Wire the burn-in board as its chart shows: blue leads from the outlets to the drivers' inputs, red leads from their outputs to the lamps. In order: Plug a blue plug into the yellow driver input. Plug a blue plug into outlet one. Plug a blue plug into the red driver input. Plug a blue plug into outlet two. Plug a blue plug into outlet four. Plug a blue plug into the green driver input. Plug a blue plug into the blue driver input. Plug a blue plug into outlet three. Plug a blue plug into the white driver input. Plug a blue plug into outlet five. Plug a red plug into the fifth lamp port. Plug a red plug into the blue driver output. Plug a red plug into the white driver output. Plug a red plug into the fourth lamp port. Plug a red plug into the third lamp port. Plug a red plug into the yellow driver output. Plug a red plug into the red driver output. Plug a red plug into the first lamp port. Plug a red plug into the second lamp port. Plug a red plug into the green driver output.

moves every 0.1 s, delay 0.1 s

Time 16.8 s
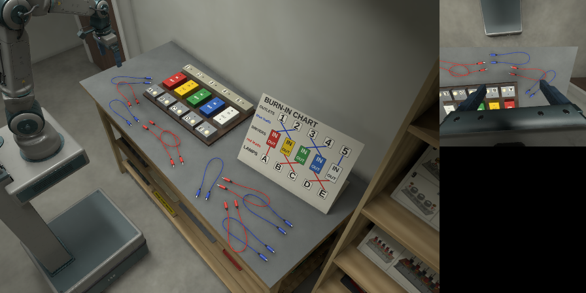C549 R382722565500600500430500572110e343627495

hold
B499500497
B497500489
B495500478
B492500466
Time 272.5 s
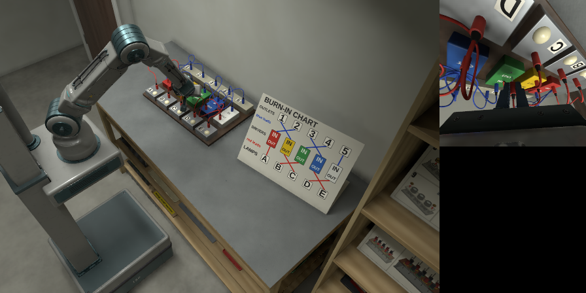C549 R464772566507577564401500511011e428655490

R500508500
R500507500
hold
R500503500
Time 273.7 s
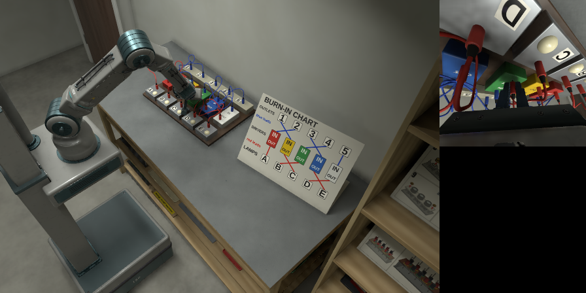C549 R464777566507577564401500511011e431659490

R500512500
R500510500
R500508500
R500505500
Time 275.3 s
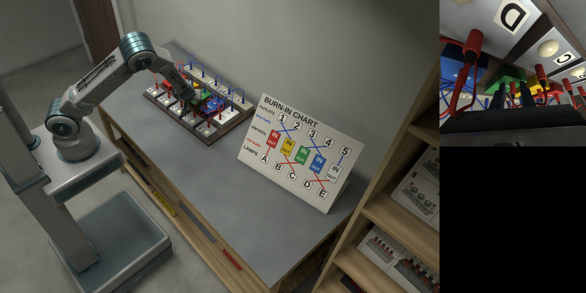C549 R464778566507577563401500511028e432660489

R498468485497500500500
R497457487494500501500
R497451490491500501500
R497449491489500501500
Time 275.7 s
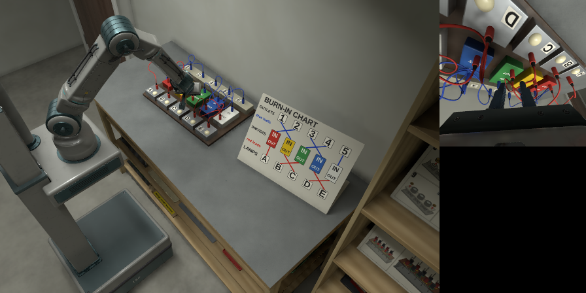C549 R463763560507581559401500511028e420648491

R494449490487500502500
R488451488484500503522
R481455485480500502500
R477459482479500502500
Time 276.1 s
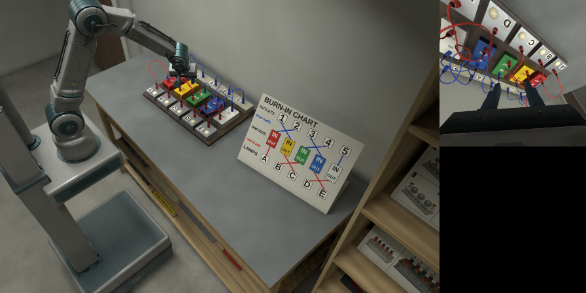C549 R460742556504591542401499511050e399635498

R479468483481500502500
R483479487485500502500
R491491493491500501500
hold
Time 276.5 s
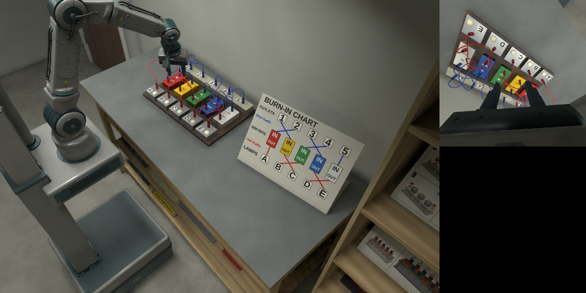C549 R451730550502598519401500511050e385630498

R500500500
hold
hold
hold
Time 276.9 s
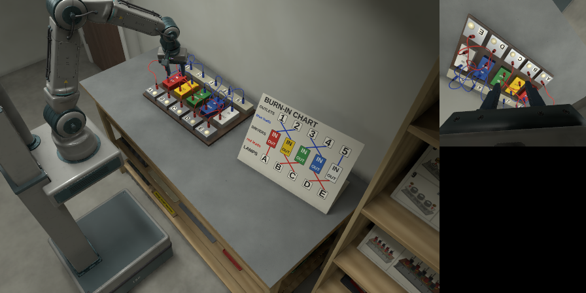C549 R451729549502598517401500511050e384630499

hold
hold
hold
hold
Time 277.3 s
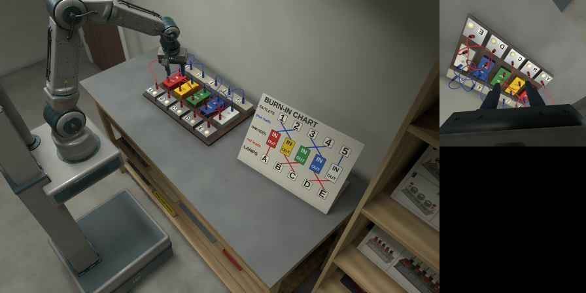C549 R451729549502598517401500511050e384630499

hold
hold
